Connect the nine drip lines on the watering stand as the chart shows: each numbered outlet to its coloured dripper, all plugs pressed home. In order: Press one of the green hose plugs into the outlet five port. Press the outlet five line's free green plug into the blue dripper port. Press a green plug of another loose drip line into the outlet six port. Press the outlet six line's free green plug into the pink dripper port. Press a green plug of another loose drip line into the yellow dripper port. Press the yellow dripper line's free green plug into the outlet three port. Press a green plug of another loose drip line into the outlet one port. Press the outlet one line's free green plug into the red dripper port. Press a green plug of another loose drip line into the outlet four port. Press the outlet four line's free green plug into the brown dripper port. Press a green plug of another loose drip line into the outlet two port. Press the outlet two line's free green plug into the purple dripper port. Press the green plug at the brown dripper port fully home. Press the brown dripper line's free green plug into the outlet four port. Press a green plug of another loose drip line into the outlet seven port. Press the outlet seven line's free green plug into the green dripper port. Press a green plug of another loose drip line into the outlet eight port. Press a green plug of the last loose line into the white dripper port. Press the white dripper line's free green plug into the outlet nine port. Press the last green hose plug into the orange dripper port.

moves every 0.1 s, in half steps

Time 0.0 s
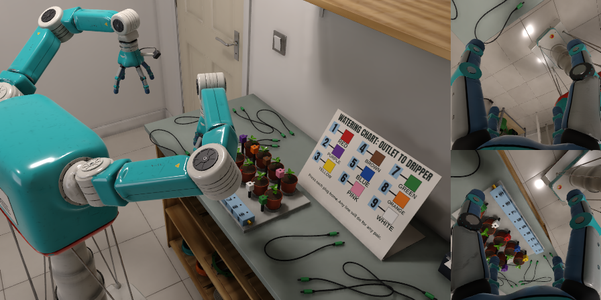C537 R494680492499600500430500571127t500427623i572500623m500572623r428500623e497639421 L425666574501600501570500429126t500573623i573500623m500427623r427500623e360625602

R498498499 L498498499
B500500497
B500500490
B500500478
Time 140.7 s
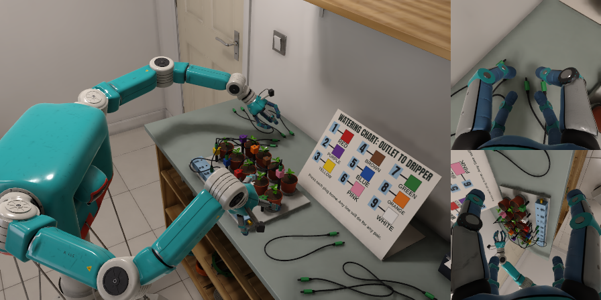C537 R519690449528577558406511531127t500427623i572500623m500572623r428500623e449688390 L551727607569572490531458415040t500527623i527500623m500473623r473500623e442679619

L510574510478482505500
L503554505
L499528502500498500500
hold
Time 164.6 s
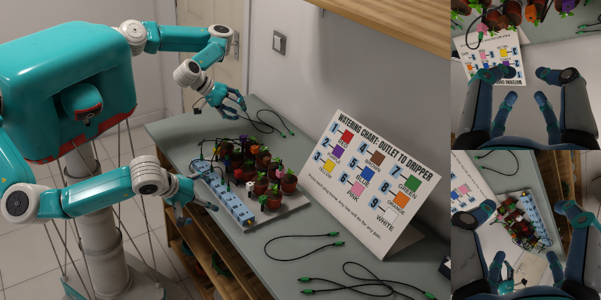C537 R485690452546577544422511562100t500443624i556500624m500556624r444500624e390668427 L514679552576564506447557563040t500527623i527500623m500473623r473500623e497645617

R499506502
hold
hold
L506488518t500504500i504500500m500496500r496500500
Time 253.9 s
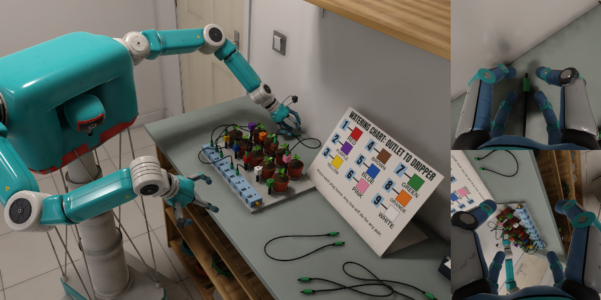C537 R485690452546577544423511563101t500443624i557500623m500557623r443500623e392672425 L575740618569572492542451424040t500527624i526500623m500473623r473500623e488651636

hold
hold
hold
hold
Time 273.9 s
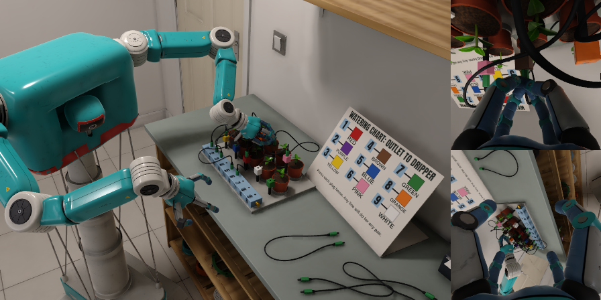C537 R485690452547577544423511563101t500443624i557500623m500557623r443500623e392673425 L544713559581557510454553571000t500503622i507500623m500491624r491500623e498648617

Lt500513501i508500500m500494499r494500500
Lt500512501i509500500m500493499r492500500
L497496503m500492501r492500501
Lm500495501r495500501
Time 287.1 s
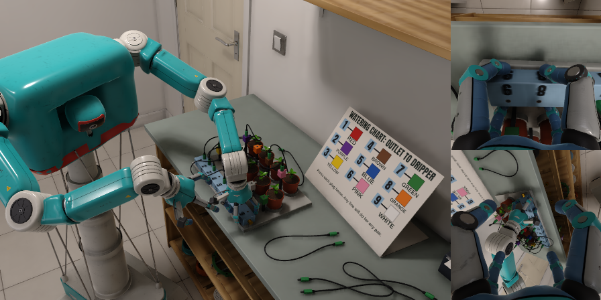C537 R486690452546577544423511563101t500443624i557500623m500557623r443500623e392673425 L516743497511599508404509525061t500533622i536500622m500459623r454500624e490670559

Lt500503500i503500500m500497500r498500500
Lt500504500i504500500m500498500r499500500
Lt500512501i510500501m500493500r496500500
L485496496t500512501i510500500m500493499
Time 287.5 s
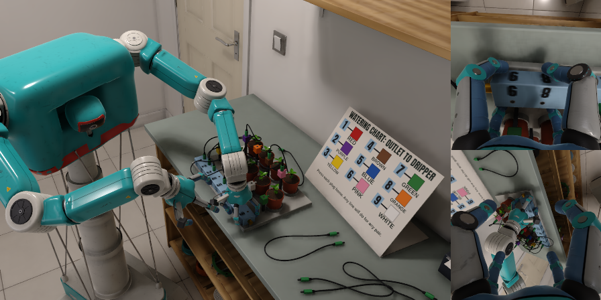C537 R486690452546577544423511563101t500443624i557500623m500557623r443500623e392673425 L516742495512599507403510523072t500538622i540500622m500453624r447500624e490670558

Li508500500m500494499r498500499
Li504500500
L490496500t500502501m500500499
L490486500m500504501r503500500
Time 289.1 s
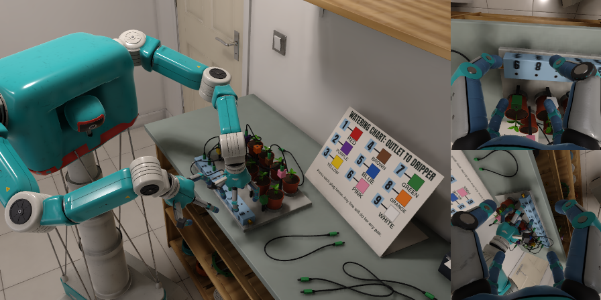C537 R485690452546577544423511563101t500443624i557500623m500557623r443500623e392673425 L515725495511599507403509522083t500548623i548500623m500452623r451500623e494661561

R499478502 L502470507t500489500i488500500m500511500r513500500
R497458503 L504442514500502500500t500489500i488500500m500512500
R496432502 L516414534502512501500t500488500i488500500m500512500r512500500
R496416502 L525396557502524504500t500488500i488500500m500512500r512500500e531442557
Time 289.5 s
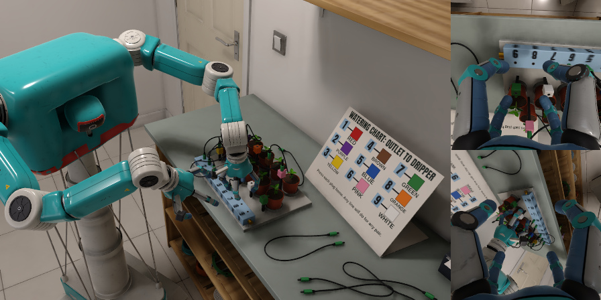C537 R485683452547577544423511563101t500443624i557500623m500557623r443500623e393669424 L516714498511599507404509526061t500537624i537500623m500463623r463500623e497655565

R497406503 L536396576501532506500t500496499i495500499m500505499r504500499
R497408503500498500500 L541404588499538507500t500485495i480500493m500521493r520500493
R497418503 L543420595499540507500t500496500i496500500m500505500r505500500
R497426500 L548428602501540506500t500488496i485500495m500515495r515500495
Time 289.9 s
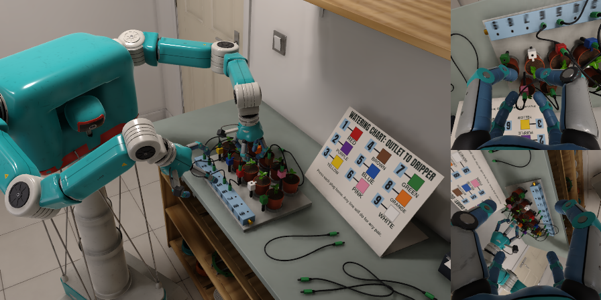C537 R485664452546577544423511562101t500443624i557500623m500557623r443500623e397658423 L525694516508600504414505550033t500524621i522500620m500478620r477500620e503644584

R497442500 L550440609501538506500t500503502i505500503m500495503r496500503
R499456502 L552450613501536506500
R497476503e506488502 L555462616501536506500e491472586
Re498496499 L557472620499538504500t500502501e486474582
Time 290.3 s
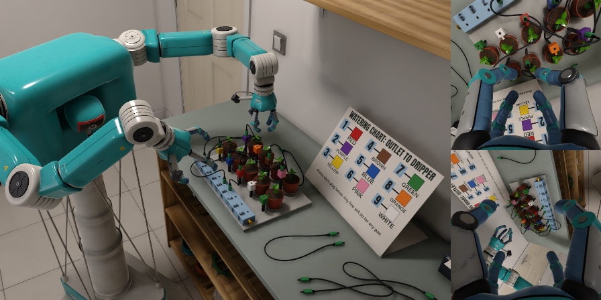C537 R485655452546577544422511562101t500443624i557500623m500557623r443500623e399652423 L536684540505600503430501572039t500526623i525500623m500474623r475500622e502638603

L557484620499540504500
L557496620499540504500
L555512618497540503500
L555526616497542503500
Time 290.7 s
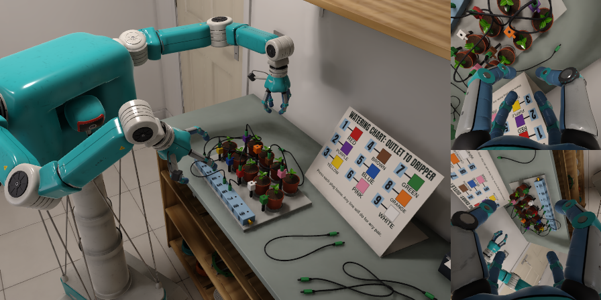C537 R485655452546577544422511562101t500443624i557500623m500557623r443500623e399652423 L548683565502600500454501589040t500527623i526500623m500473623r474500623e498636618

R499496502 L552544610497546503500
L546558601497548503500
L538570583497548503500
L528576560496544502500
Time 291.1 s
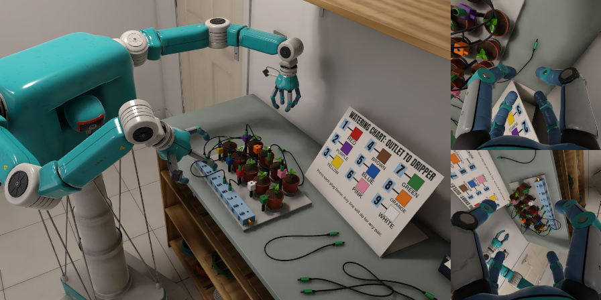C537 R485655452546577544423511562101t500443624i557500623m500557623r443500623e399652423 L558696587498600498486502599040t500527623i526500623m500473623r474500623e496641623

L514568533496536502500
L504552517497528500500
L501526506
L499506502500504500500
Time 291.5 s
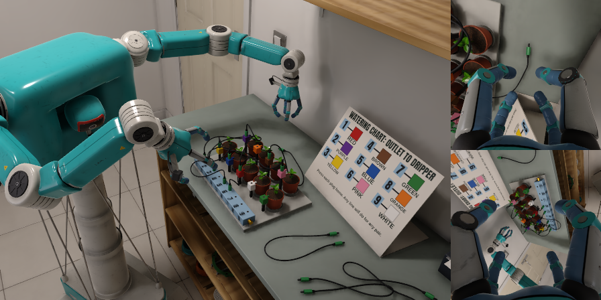C537 R485655452546577544423511562101t500443624i557500623m500557623r443500623e399652423 L561707591496600496506504600040t500527623i526500623m500473623r474500623e497647622

hold
hold
hold
R497504500e500512500 L499504502e500508500
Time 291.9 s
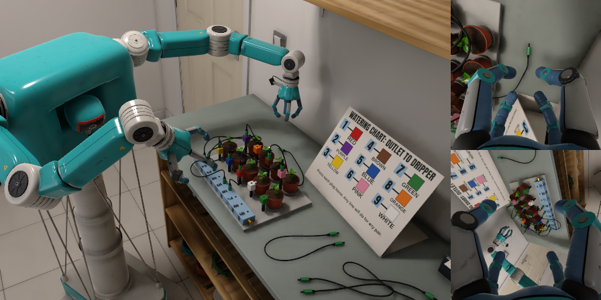C537 R485655452546577544423511562101t500443624i557500623m500557623r443500623e399652423 L561708591496600496507504600040t500527623i526500623m500473623r474500623e497647622

R497516500e500524500 L499516502e500528500
R499532502e502538501 L499530502e500550500
R499542502e500546500 L499542502e498562499
R499550502e498552499 L499550502e498562499
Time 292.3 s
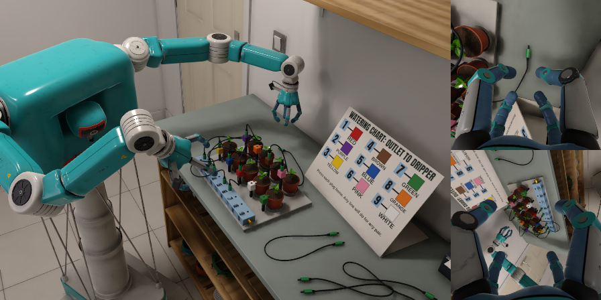C537 R485662452546577544423511562101t500443624i557500623m500557623r443500623e399659423 L561714591496600496507504600040t500527623i526500623m500473623r474500623e497656622

R499546502e498550499 L499548502e498558499
R499538502e501544498 L497538500e500552500
R499538502e501546498 L497538500e500552500
R497540500e501548498 L499540502e500552500
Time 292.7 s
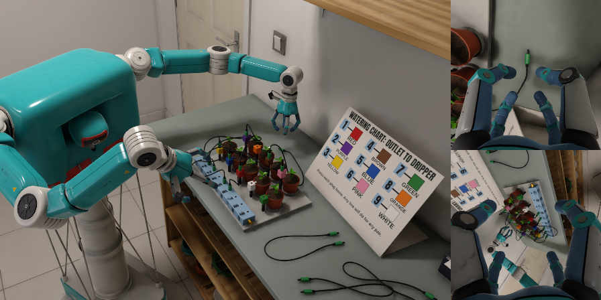C537 R485672452546577544423511562101t500443624i557500623m500557623r443500623e399669423 L561724591496600496507504600040t500527623i526500623m500473623r474500623e496668622

R497540500e501546498 L499540502e500552500
R499540502e501546498 L499540502e500552500
R499538502e501544498 L499538502e500550500
R499538502e501544498 L497538500e500550500
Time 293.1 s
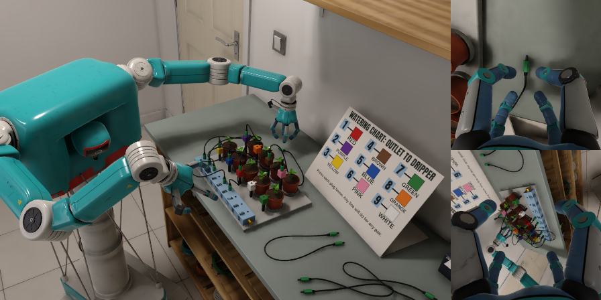C537 R485681452546577544423511562101t500443624i557500623m500557623r443500623e400679423 L561733591496600496507504600040t500527623i526500623m500473623r474500623e496679622

R499534502e501540496 L497534500e500548500
R497534500e501542496 L499534502e500550500
R497530500e503540497 L499530502e501550498
R499518502e504530498 L499520502e500540500
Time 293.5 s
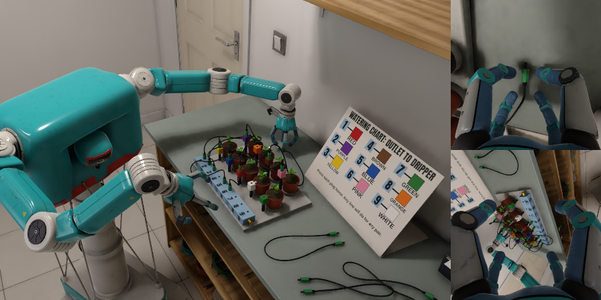C537 R485689452546577544422511562101t500443624i557500623m500557623r443500623e400687422 L561741591496600496507504600040t500527623i526500623m500473623r474500623e496689622

Le500524500
hold
R497496500
hold
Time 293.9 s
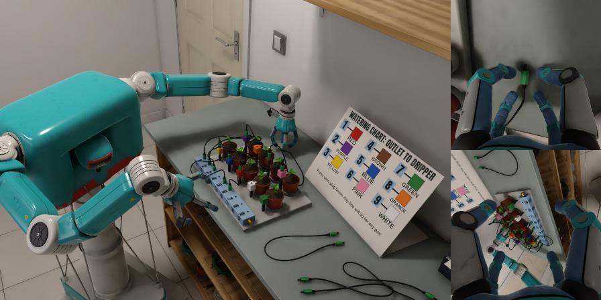C537 R485690452546577544422511562101t500443624i557500623m500557623r443500623e401689422 L561742591496600496507504600040t500527623i526500623m500473623r474500623e496692622

hold
Lt500496500i496500500m500504500r503500500
L497502500500504500500t500495500i495500500m500505500r504500500
L496506499500506500500t500495500r504500500
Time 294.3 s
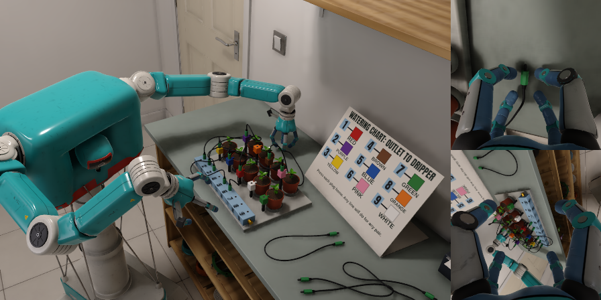C537 R485690452546577544423511562101t500443624i557500623m500557623r443500623e400689422 L561743591496600497508504600035t500524623i524500623m500476623r476500623e496692622

L494510501500506500500t500498500i498500500m500502500r502500500
L494510501500506500500t500492497i488500496m500512496r512500496
L496508502t500498499i497500499m500503499r502500499
L499508502500502500500t500490496i486500494m500514494r514500494
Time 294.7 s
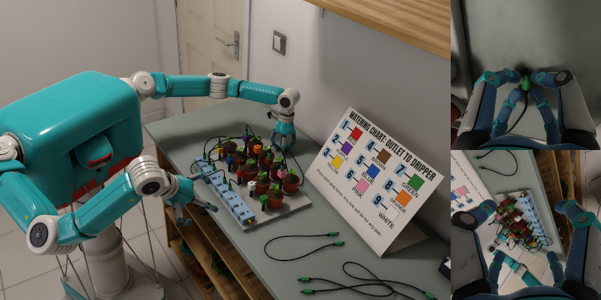C537 R485690452546577544423511562101t500443624i557500623m500557623r443500623e400689422 L560745591496600497511504599021t500518621i516500621m500483621r483500621e496693623

L499510502t500503502i504500502m500496502r497500502
L499510502
L499510502m500492504r492500504
L498510499m500496502r496500502
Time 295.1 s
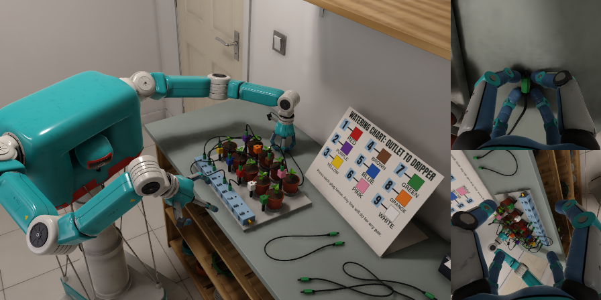C537 R485690452546577544423511562101t500443624i557500623m500557623r443500623e400689422 L560747591496600497512504599025t500519623i519500623m500481623r481500623e496694622

L499496502
L500496500
L500498500m500500499
Lr499500500
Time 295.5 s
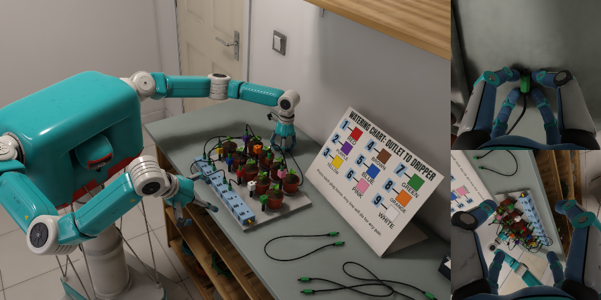C537 R485690452546577544422511562101t500443624i557500623m500557623r443500623e400689422 L560747591496600497512503599028t500520623i520500623m500479624r480500623e496694622

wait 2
L497498500t500498500i499500500m500502500r501500500
Lt500496498i494500498m500505498r506500498
Lt500495498i493500497m500506498r508500497
Lt500496498i493500497m500506498
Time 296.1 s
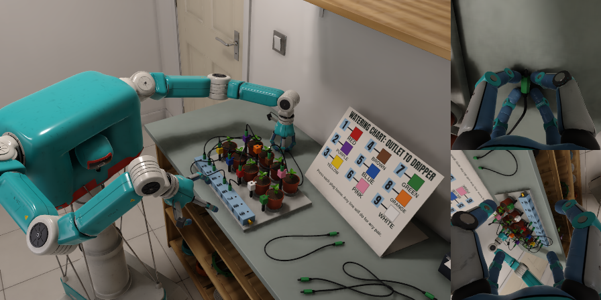C537 R485690452546577544422511562101t500443624i557500623m500557623r443500623e400689422 L560747591496600497512504599021t500517622i516500622m500483622r484500622e496694622

L500498500
Li497500499m500502499
Lt500499500i499500500m500501500r501500500
hold
